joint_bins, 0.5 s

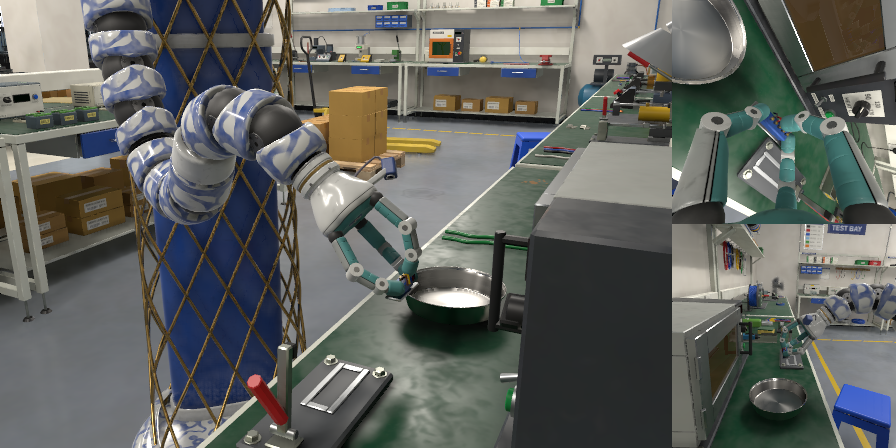R joints -13 8 -4 29 16 -32 37, 802 124 933, 54 53 -65, 84 -39 38, 23, tips 0 -27 147, 4 2 139, -20 18 147. Torso joints 581. Camera 1428 -164 1209, -91 29 -30, 30 95 -1

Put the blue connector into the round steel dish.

84 127 127 129 93 128 154 15 128 128 128 128 128 128 128 128 128 128
